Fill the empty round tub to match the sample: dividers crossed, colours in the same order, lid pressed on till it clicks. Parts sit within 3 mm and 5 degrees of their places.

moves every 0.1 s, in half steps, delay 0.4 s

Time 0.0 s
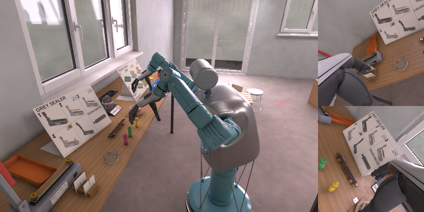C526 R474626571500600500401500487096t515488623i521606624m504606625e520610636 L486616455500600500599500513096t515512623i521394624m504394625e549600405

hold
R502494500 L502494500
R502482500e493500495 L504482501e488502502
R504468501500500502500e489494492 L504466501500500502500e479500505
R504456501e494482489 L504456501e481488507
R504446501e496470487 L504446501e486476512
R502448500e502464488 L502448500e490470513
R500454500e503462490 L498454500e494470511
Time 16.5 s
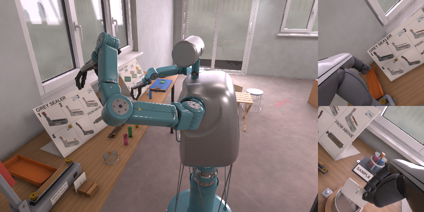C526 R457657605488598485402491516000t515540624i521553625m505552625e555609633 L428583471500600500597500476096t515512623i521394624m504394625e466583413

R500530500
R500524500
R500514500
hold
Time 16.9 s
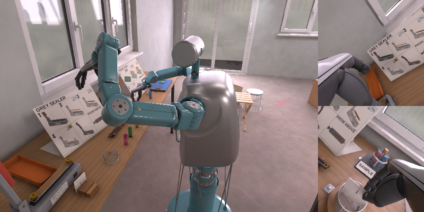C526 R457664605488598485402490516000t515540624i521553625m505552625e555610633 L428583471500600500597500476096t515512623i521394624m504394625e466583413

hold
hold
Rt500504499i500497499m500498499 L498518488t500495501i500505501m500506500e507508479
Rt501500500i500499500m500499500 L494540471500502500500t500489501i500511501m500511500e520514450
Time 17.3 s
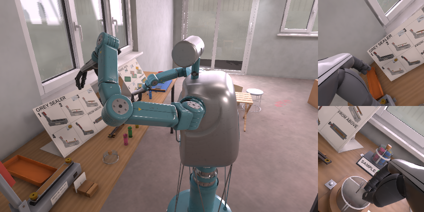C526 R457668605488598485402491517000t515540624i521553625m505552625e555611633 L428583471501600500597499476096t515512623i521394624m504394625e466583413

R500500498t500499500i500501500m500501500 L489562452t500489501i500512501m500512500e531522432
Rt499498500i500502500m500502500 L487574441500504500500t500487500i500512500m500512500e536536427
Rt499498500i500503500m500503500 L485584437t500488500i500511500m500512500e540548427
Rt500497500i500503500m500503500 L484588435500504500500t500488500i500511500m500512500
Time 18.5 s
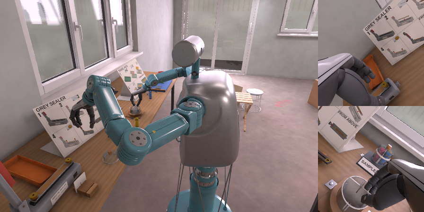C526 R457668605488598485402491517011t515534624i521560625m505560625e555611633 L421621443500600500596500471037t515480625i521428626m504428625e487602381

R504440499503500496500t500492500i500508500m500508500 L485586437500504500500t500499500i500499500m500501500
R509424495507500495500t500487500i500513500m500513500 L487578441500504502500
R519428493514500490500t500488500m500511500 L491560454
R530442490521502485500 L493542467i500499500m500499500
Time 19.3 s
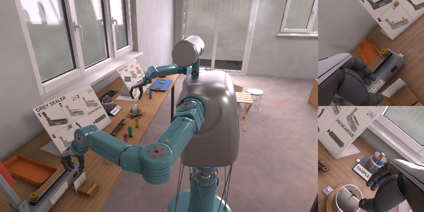C526 R460650604493599492401495516037t515521624i521573625m505573625e555606633 L415655417500600500594500465029t515475624i521431625m504431625e501607373

hold
hold
hold
hold
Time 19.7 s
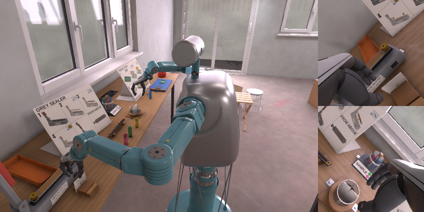C526 R464645603500600500401500517040t515519624i521574625m505574625e553605633 L415657416500600500594500465030t515476624i521431625m504431625e501607373

L499500504
hold
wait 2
L495514507500502500500t500495500i500504500m500505500
L489528517500504498500
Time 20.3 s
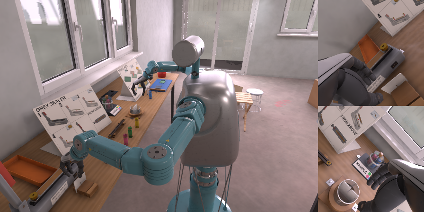C526 R464645603500600500401500516040t515519624i521574625m505574625e553605633 L415657416500600500594500465030t515476624i521431625m504431625e501607373

L489540517t500495500i500504500m500505500
L492544511t500496500i500504500m500505500
R500500500 L495540505t500496500i500504500m500505500
L498534502t500496500i500504500m500505500
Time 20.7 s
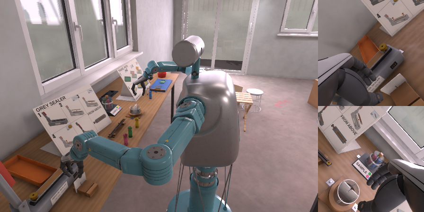C526 R464645603500600500401500516040t515519624i521574625m505574625e553605633 L414660418500600500593500464023t515472624i521434625m504434625e499608374

L500520500t500496500i500505500m500505500
Lt500496500i500505500m500505500
Lt500496500i500505500m500505500
Lt500496500i500505500m500505500
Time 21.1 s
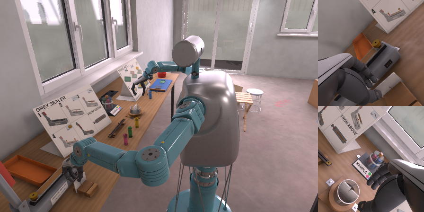C526 R464645603500600500401500516040t515519624i521574625m505574625e553605633 L413668420501600500593499464013t515468624i521438625m504440625e497610375

Lt500496500i500505500m500505500
Lt499495500i500505500
Lt500498499i500501499m500501499
Lt500494497i500502498m500502498
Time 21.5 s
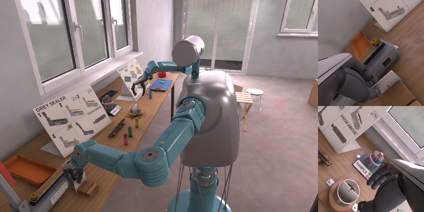C526 R464645603500600500401500516040t515519624i521574625m505574625e553605633 L413669419501600500593499464003t516463624i521444625m504446626e497611375

L500496500t501491496i499504497m500503497
L500480500t501490497i499505498m500504498
L500460500
L500440500t501492497
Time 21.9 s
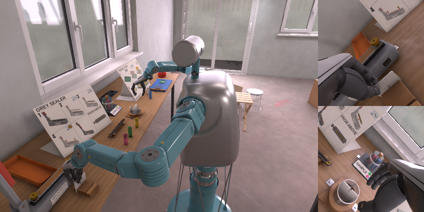C526 R464645603500600500401500516040t515519624i521574625m505574625e553605633 L413669419501600500593499464000t515461624i521447625m504447626e497611375

L500424500500502500500
L502412498500508500500i500506498
L505414497500516500500
L505444493502526500500
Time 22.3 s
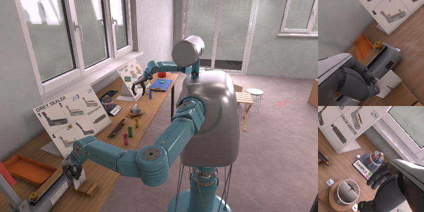C526 R464645603500600500401500516040t515519624i521574625m505574625e553605633 L413664420501600500593500464000t516460624i520447625m504448625e498610375

L505478493502536502500
L507498493502538502500
L507502493502538500500
L507502491502540500500
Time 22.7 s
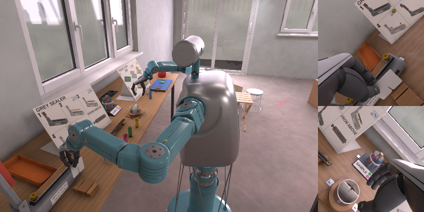C526 R464645603500600500401500516040t515519624i521574625m505574625e553605633 L414645419500600501588500453000t516460624i521447625m504448625e498606374

L507502491502540502500
L507502491502538502500
L507502491500538500500e485498508
L507502493500538500500
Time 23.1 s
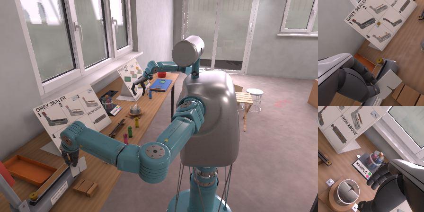C526 R464645603500600500401500516040t515519624i521574625m505574625e553605633 L415645417499600502571502430000t516460624i521447625m504448625e498607374

L507500493502540502500
L509502491502540502500
L507504491500538500500
L507502493500536500500
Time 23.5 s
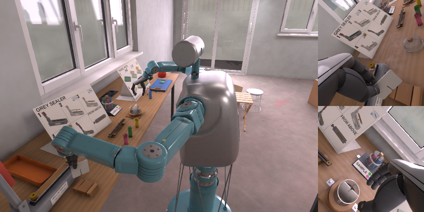C526 R464645603500600500401500516040t515519624i521574625m505574625e553605633 L417645415499600503549503413000t516460624i521447625m504448625e495607376

L507500495502534500500
L505502495502526500500
L503502496500518500500
L502500498498510500500
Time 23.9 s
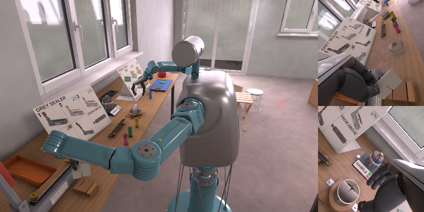C526 R464645603500600500401500516040t515519624i521574625m505574625e553605633 L418646414499600505522505403000t516460624i521447625m504448625e490608379

hold
L500500500500500500500
hold
B500499500
